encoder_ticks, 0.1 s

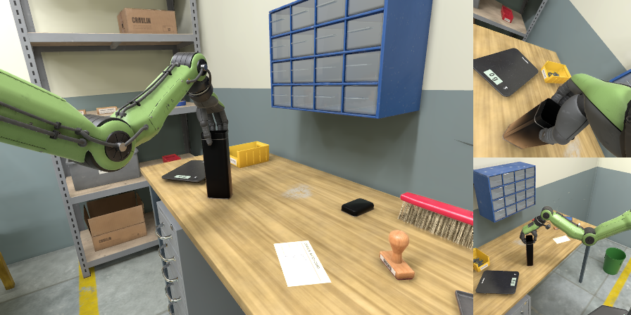R joints 52 -8 70 -85 -17, 708 -77 184, 3 -10 -99, 94 34 0, 38, tips 16 17 125, 21 70 126, 4 70 126, -13 71 122. Torso joints 660. Camera 105 -591 352, 78 56 -28, 57 -82 -7
2634,1961,2843,1085,1849,38,16,17,125,21,70,126,4,70,126,-13,71,122,660

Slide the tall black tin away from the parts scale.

2633,1961,2859,1070,1849,23,16,33,122,21,61,123,4,65,124,-12,69,121,660
